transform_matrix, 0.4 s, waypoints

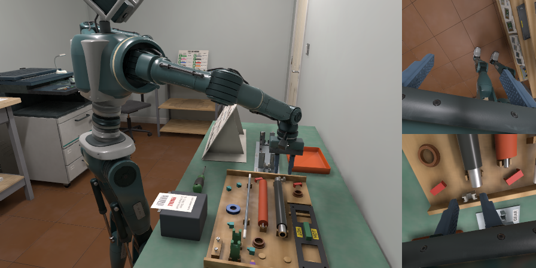R 410 -549 57, 0 1 -100, -64 77 1, 36. L 367 327 268, 0 0 -100, 0 -100 0, 110. Base. Camera -370 -1065 532, 58 74 -35, 78 -62 -1
right matrix: -0.766 -0.643 -0.001 0.410 -0.643 0.765 0.010 -0.549 -0.006 0.008 -1.000 0.057; gripper: 0.036
left matrix: 1.000 0.001 0.002 0.367 0.001 -1.000 -0.002 0.327 0.002 0.002 -1.000 0.268; gripper: 0.110
base: 0.000 0.000 0.000

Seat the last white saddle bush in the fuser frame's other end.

right matrix: -0.766 -0.643 0.000 0.411 -0.643 0.766 -0.002 -0.549 0.001 -0.002 -1.000 0.022
